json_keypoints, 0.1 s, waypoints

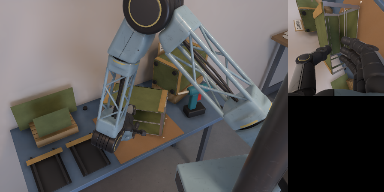R 544 313 170, 76 -41 -50, -41 30 -86, 24, tips 0 -25 176, 30 22 178, 0 23 178, -30 23 178. Base. Camera -243 426 986, 74 -16 -65, -19 -98 3
{"arm": {"points": [452.2, 361.4, 230.1, 552.8, 306.0, 188.9, 534.6, 319.3, 150.6], "thumb": [0.0, -25.0, 176.2], "index": [30.3, 22.2, 178.2], "middle": [0.0, 22.8, 177.9], "ring": [-30.3, 22.9, 178.1]}, "base": [0.0, 0.0, 0.000]}

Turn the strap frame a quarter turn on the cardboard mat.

{"arm": {"points": [453.3, 375.1, 163.5, 564.0, 330.8, 137.6, 548.3, 337.4, 96.7], "thumb": [0.0, -24.9, 176.3], "index": [30.3, 22.5, 178.3], "middle": [0.0, 22.1, 177.9], "ring": [-30.3, 22.8, 177.1]}, "base": [-1.0, 0.0, 0.001]}
